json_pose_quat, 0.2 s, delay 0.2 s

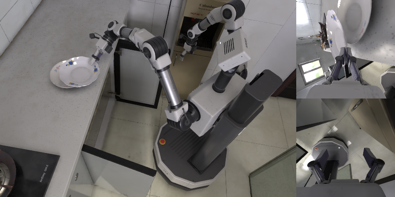R 437 -247 700, 0 0 -100, 0 -100 0, 96. L 589 414 927, -16 84 -52, 9 -51 -85, 3. Camera -174 810 1832, 37 -44 -82, -66 -74 10
{"right": {"position": [0.437, -0.247, 0.700], "rotation": [0.002, 1.000, -0.002, -0.002], "gripper": 0.096}, "left": {"position": [0.589, 0.414, 0.927], "rotation": [0.488, -0.868, -0.079, 0.047], "gripper": 0.003}}

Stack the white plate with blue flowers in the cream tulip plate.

{"left": {"position": [0.647, 0.436, 0.912], "rotation": [0.482, -0.876, -0.020, 0.009], "gripper": 0.000}}
